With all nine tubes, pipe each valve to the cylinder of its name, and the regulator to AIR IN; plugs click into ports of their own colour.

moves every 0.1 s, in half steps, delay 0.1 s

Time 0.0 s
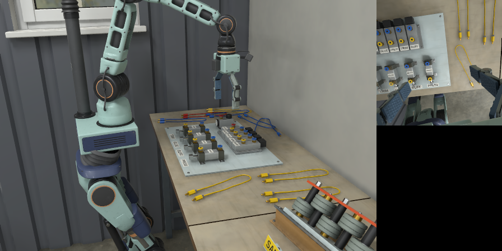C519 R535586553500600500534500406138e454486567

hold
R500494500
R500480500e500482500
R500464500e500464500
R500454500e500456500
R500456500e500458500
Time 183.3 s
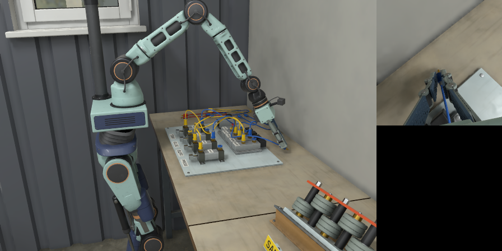C519 R597636581547588488475500403012e510507598

R486442500515528543500e494496448
R476452498519530548500e510518451
R470464495523532548500
R468474497527532547500
R466480495531532545500
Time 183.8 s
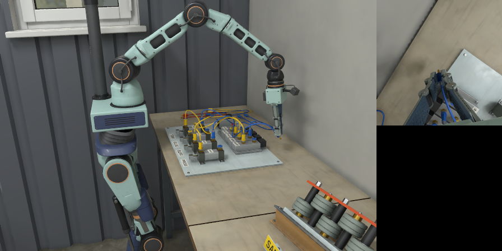C519 R591623580506600496450499413012e510508587

R465482490534534544500
R463484488536534544500
R463490488536532540500
R464498486535530534500
R466508486534528530500
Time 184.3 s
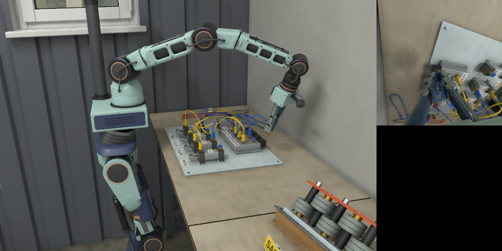C519 R582618577472591529427500432012e518528574

R475520490525520520500
R486526496514510512500
R494518499
hold
hold
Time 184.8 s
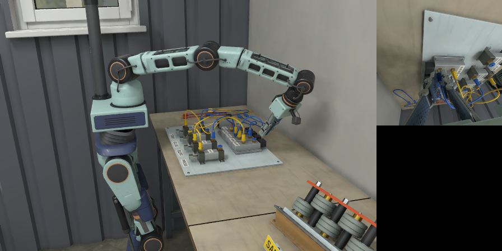C519 R578622576465581547419499441012e520544566

hold
R489500520500502502500
R476500539
R471504544500500500500
R472508536
R484512522
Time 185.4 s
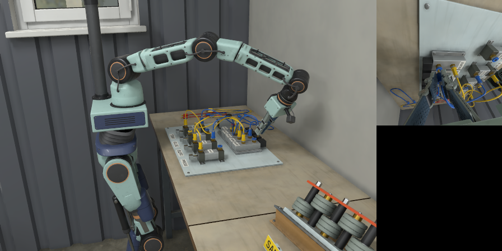C519 R574623582465581547419498442012e518535567

R495510507
R500510500
R500512498
R500514500
R500516500
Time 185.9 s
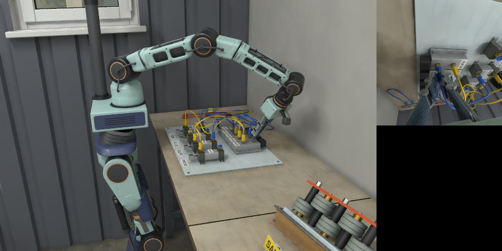C519 R571626585465581547419499442012e518533568

R500518500
R500524500498500500500
R500528500496500497500
R500536500494500497500
R500540500494500497500
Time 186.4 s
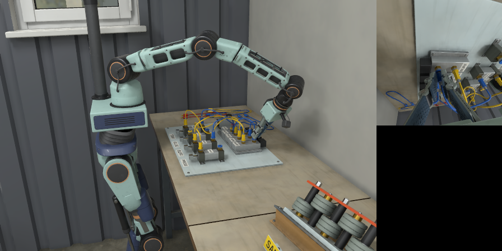C519 R571628585465581547419499442012e518535568

R500540500494500497500
R500542500
R500540500
R500526500494500499500
R500512500498500502500
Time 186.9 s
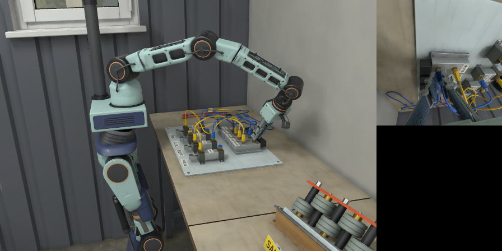C519 R571629585466581547419500442012e519536568

R500502500
R500496500500500502500
hold
R500494500
hold
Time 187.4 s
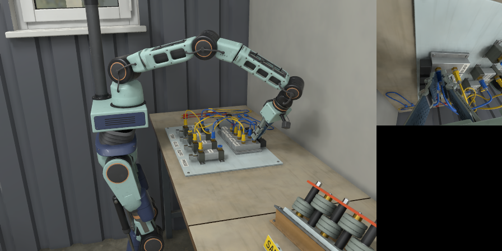C519 R571629585465581547419499442012e518535568

hold
R500498500500500500516
R500500500
R500502500
R502500498502500502500
R508482487
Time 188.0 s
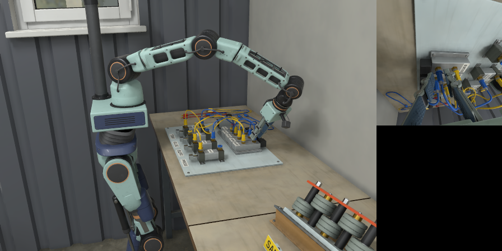C519 R571629585465581547419499442028e518535568

R516460476
R526440466
R528424464
R523412481502502500500
R513408510502504502500
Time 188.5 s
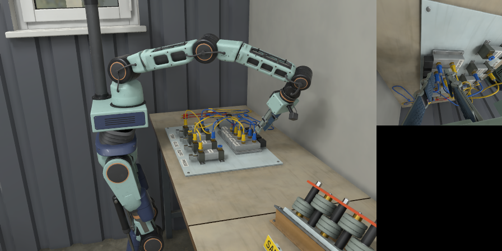C519 R577616578465581547419499442028e519538567

R504424553502506502500
R500448589504508503500
R498474615506508503500
R498492629506510503500
R495500633504510503500
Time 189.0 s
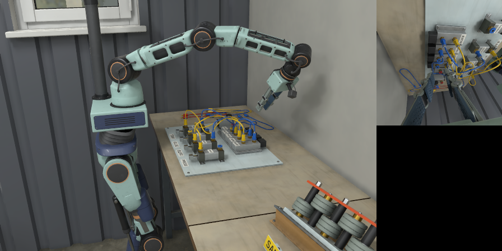C519 R578599594466579552415499447028e517526573

R496500631504510501500
R496500631506510501500
R497500633506510501500e498482538
R498500631506510503500
R497502633506510501500
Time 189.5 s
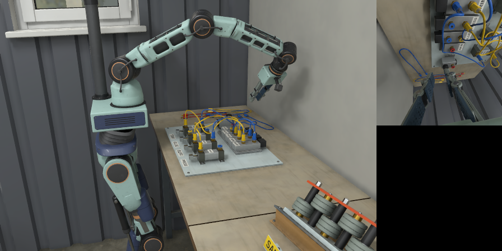C519 R576600630470576557411499454028e515517585

R496512627504508501500
R495526619504508501500
R496554613506510501500
R498576603506508501500
R497588599504508501500
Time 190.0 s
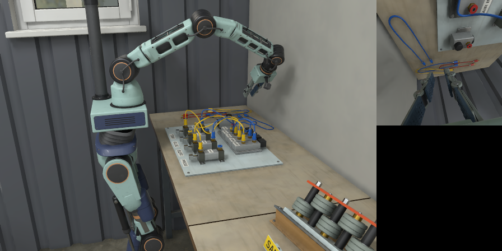C519 R575606664473573563408499462028e517519598

R498586589504508499500
R497576568502506498500
R498560540
R499534518
R501512506502502498500
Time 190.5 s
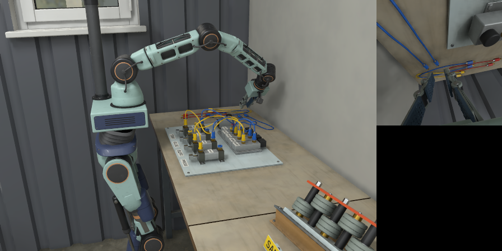C519 R574626685475571566406499466028e522532608

hold
hold
R496514515
R491530531498502500500
R489542545498504500500
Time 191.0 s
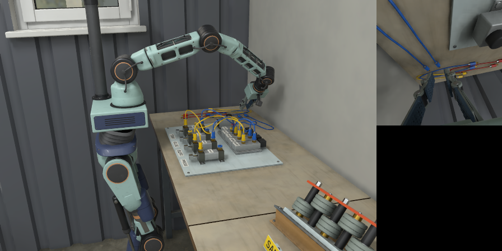C519 R574629687476571567406500467028e523534608

R490544549
R489544543500502500500
R491538533
R495528519
R496522512500502498500
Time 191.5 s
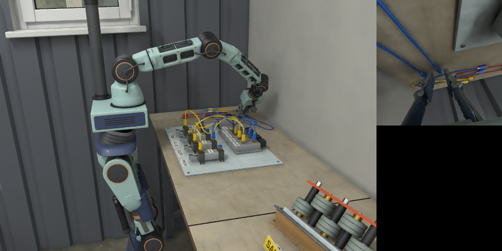C519 R571640698477571567405499469028e523541615

hold
R498502502
hold
R502500500500500500472
hold
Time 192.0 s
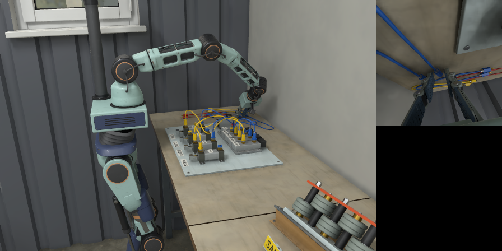C519 R570643699479571567405500469028e523543616

hold
hold
hold
hold
hold
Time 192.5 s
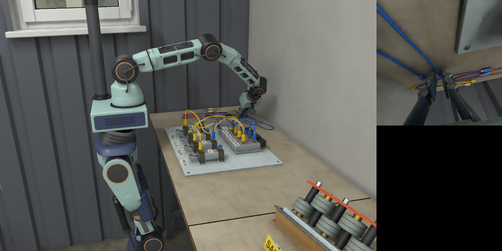C519 R570643700479571567405500469014e523543616

hold
R500500500500500500514
hold
hold
hold
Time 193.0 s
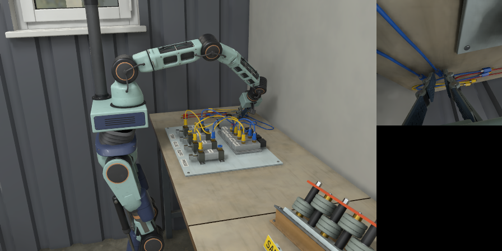C519 R570643699479571567405500469028e524543616

hold
R500498500
R501490494
R504480486
R507470479
R508468477
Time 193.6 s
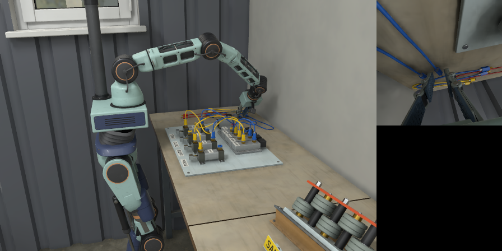C519 R571641698479571567405500469028e523541615

R505474481
hold
R500498498
hold
hold
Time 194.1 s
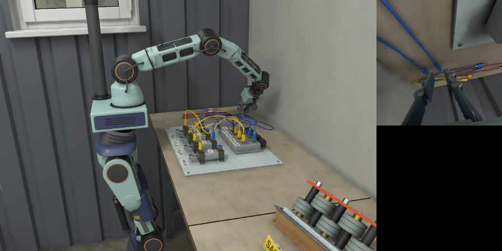C519 R572635694479571567405500469028e523537612

R496510510500502500500
R495522521
R492528525500502502500
R493528519
R496522512500502500500
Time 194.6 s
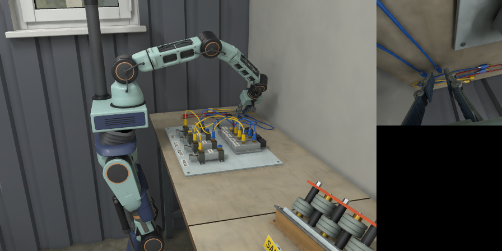C519 R571640698479571567404499471028e523540615

R499516508
R499510504
hold
hold
R500498500500500500472
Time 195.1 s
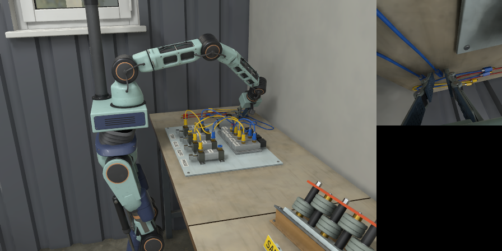C519 R570643700479571567404499471028e523543616

hold
hold
hold
hold
hold
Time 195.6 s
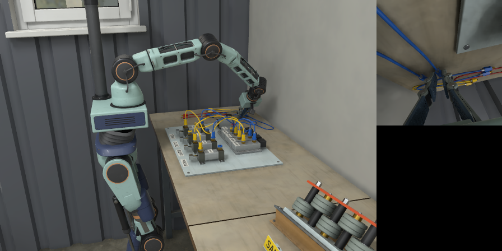C519 R570643700479571567404499471014e523542616

hold
hold
R500500500500500500514
hold
hold
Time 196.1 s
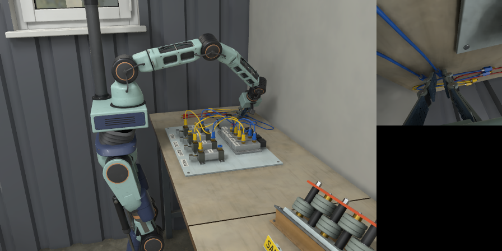C519 R570643700479571567404499471022e523542616

hold
hold
R500498500
R501490496
R504478486
R505470479
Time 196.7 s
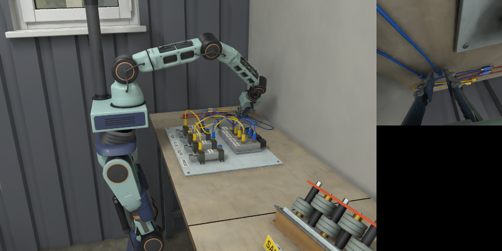C519 R571641699479571567404500471028e523542616

R506470475
R507474481
R504488490500500500500
hold
hold
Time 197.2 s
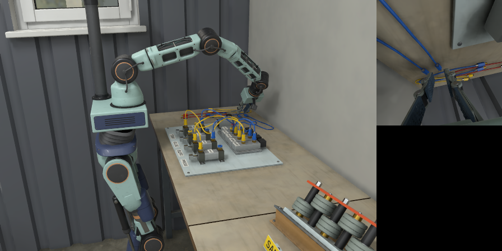C519 R572636695480571567404500471028e523536612

hold
R496510512500502500500
R493520519502506500500
R490526523
R493526517500504500500
R496524514
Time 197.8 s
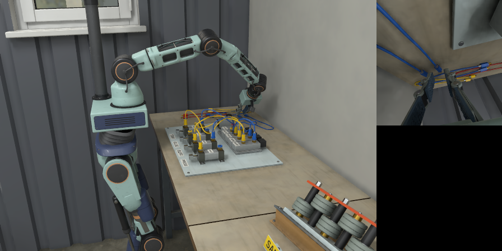C519 R571639698481571568403500474028e523538613

R496518510
hold
hold
R502500500500500498472
hold
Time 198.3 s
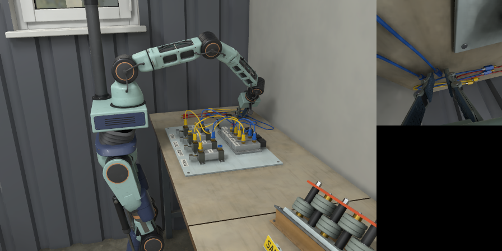C519 R570643700482571568403500475028e523541615

hold
hold
hold
hold
hold
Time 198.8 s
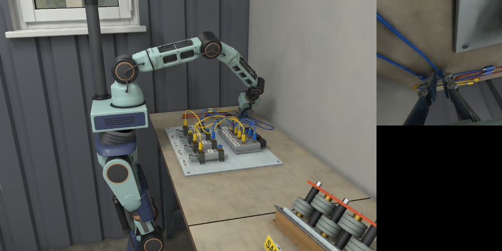C519 R570643700483571568403500475014e523540615

hold
R499478496498500500500
R499454492492502499500
R500428476479506495500
R498416461467510493500
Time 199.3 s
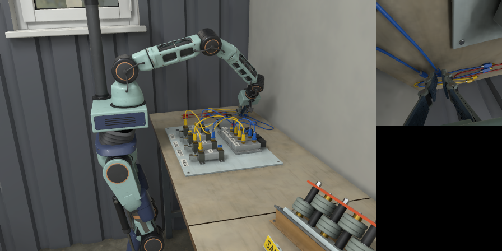C519 R570638699484572567403500476014e522535615

R499414441455514489500
R499420427449516490500
R500422423445516491500
R502424421442518493500
R504426422442518493500
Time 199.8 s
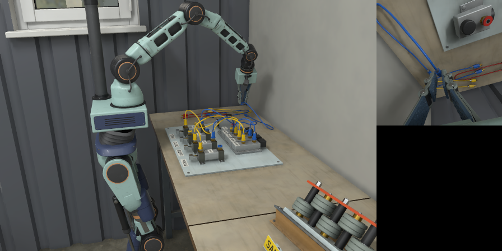C519 R570617683498594535401502488014e504506626

R504430424442518495500
R506436424442520497500e470500550
R506444424442520497500
R508466422441520499500
R508492426441520503500
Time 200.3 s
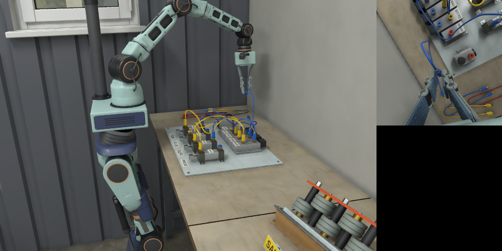C519 R571599663504599485400505504014e492502639

R508534436443520505500
R508572447444520505500
R508596461449518504500
R505602470457514505500
R497580467473510504500
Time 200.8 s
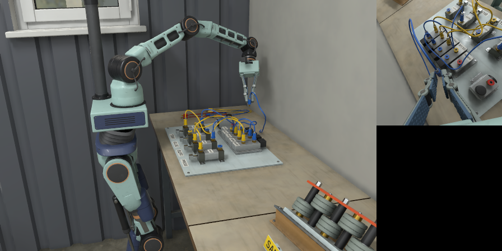C519 R573609647494579439402507520014e502530653

R490552460488504502500
R486520449
R481506442500500498500
R479500440
R479498440
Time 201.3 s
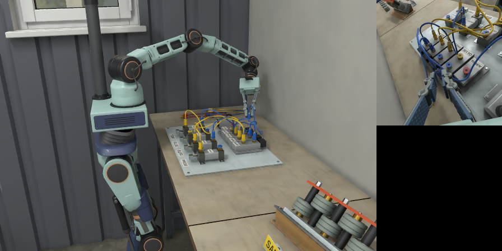C519 R571622635489570430403509523014e504538654

R479498440
R481498440
R484498449
R486500461
R491500478
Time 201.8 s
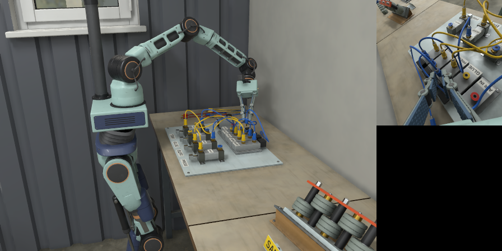C519 R565622619490571430403509523014e500526652

hold
hold
hold
hold
hold
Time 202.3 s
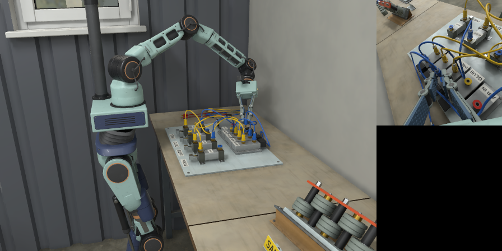C519 R564622617490570430403509523014e500525652

hold
hold
R502510502498500502500
R503520505496500501500
R503522505
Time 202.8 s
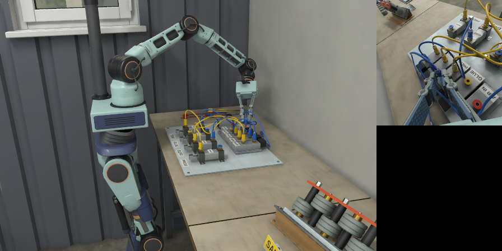C519 R564623617489570429403509523014e500526652

R502518502
R500516500
R500516500
R500518500
R500524500502500498500
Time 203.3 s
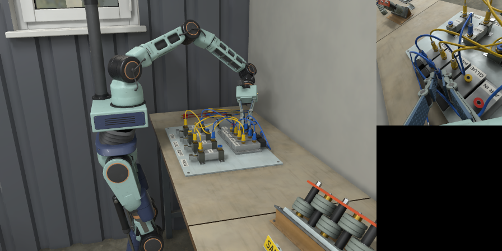C519 R565627617489569428403509523014e502530653

R500528500504500499500
R500534500506500499500
R502538500508500499500
R502540500
R502542500508498499500
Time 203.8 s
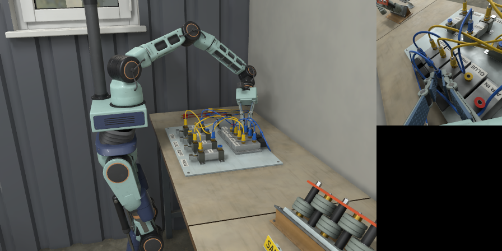C519 R565630617489569428403509524014e503532653

R500538500
R500526500506498499500
R502512500504500499500
R502504500502500500500
R502498500
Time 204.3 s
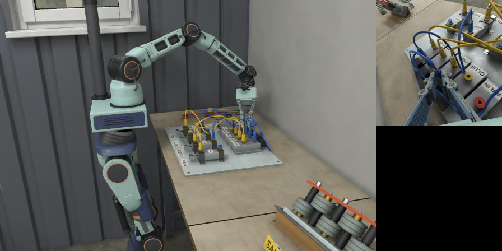C519 R565630617489569428403509524014e502532653

R500496500
hold
hold
R502498500498500500514
R502502500
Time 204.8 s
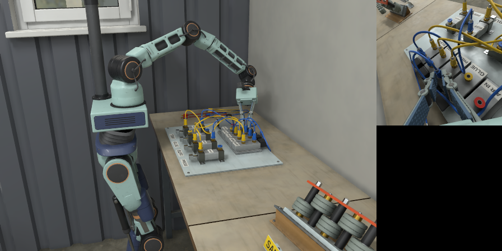C519 R565630617489569429403509524014e502531653

hold
R499500504
R501482518502500500500
R505462535504498501500
R508448552504496499500
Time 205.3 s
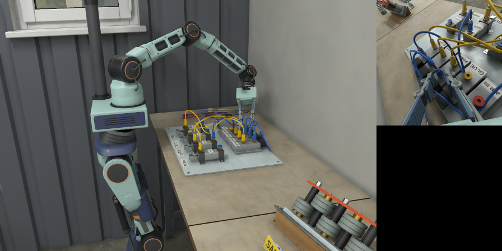C519 R565628619489569428403509524028e502531654

R510440562506496499500
R510434562512494500500
R514428553518492499500
R516424537531486499500
R523424524543480499500e478396436
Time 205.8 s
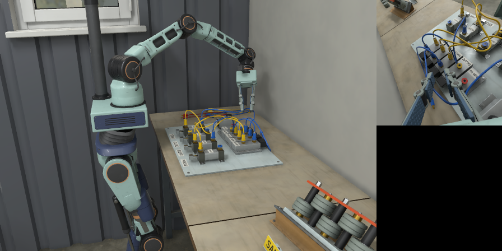C519 R568611634493576435402508519028e497522653

R531438519551476500500
R543458525553476500500
R552478530554476504500
R554486533552476506500
R547492526544480505500
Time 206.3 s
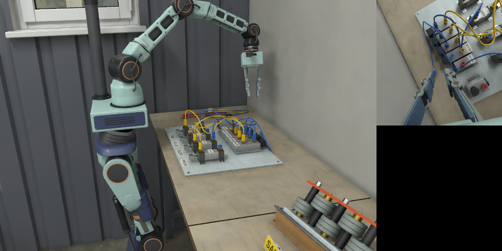C519 R577597641502596474400503500028e496502634

R537496522536486506500
R522498514522492503500
hold
hold
hold
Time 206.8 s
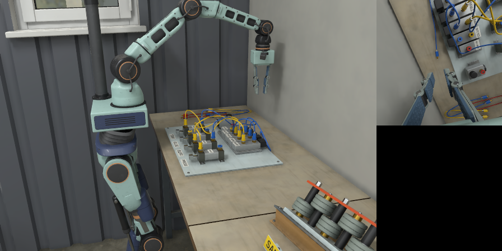C519 R585595645500600500401500489028e503504624

R499510478512504502500
R501518454528506502500
R501530427544510503500
R501542419552512504500
R500560423556512503500
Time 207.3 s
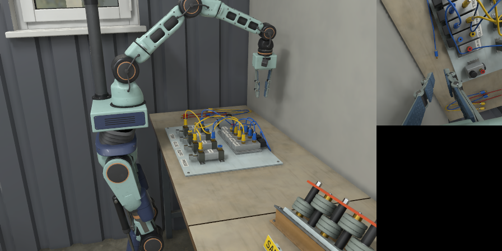C519 R585599637499598518400500493028e504501612

R500574435557512501500
R500588449555512499500
R500594460549512498500
R499584478535508499500
R499564492522504499500
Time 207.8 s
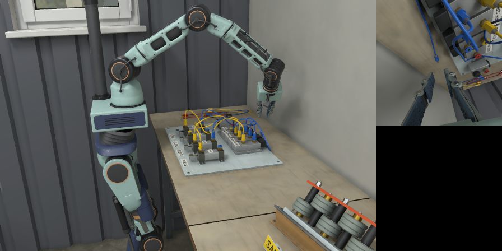C519 R585620621502578563400500504028e513514581

R500534502
R500512500502502498500
hold
hold
R502514514
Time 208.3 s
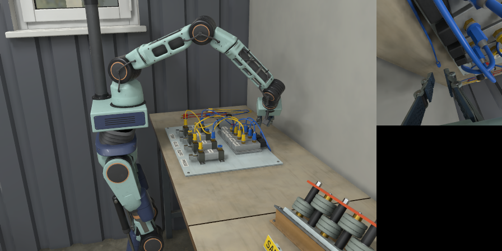C519 R585628620504571570400500506028e516522574

R503530533
R503542547
R504544551
R503542543
R503538535
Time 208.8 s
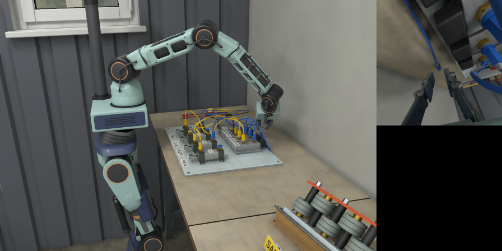C519 R586636628504571570400500506028e519527578

R501530520
R500522512
R501510504
hold
R500500500
